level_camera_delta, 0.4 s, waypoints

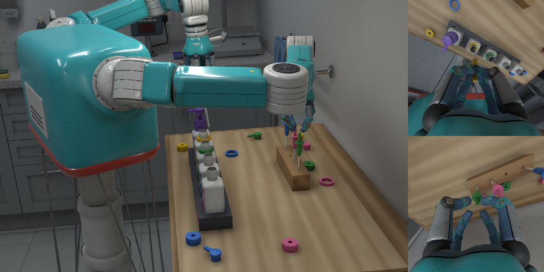R 234 530 1329, 0 100 1, 88 0 47, 26, tips 0 -20 123, 19 0 123, 0 19 123, -19 0 123. L -25 414 1416, 6 100 -1, 98 -6 -21, 2, tips 0 5 123, 7 0 122, 0 -11 124, -7 0 123. Base. Camera 730, -2 38 92, 100 5 0

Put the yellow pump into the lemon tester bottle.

R500501501500501499501t500500500i500500500m500500500r499500500 L498496502496500510498t500486491i482500488m500523486r521500486 B500500500
